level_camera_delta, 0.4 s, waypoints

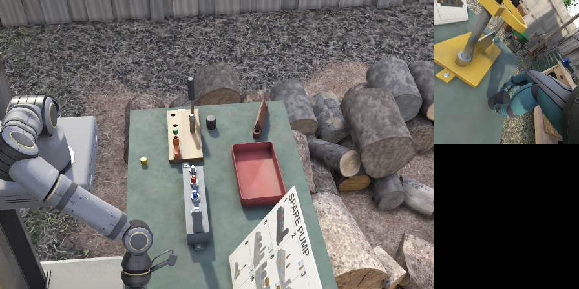R -180 1136 614, 0 100 1, -8 1 -100, 24, tips 13 19 104, 21 56 105, 5 56 105. Base. Camera 1194, -1 68 73, 100 1 0

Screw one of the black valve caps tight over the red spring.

R518450576500445500485t502518495i499491498m500491497 B500500500
